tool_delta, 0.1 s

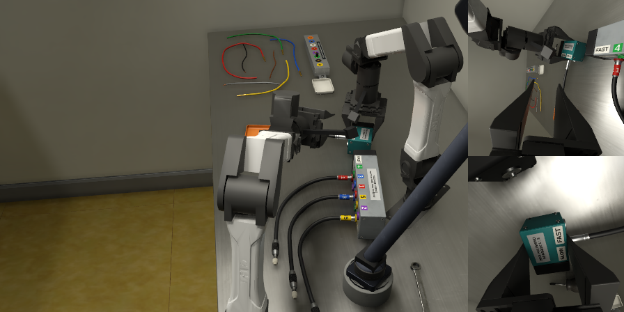R 292 919 1208, -1 100 0, -96 0 29, 60. L 183 774 1071, 46 36 81, -11 93 -35, 36. Camera 969, -4 63 78, 100 6 0

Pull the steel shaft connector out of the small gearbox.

R499500496500499500490 L500500500
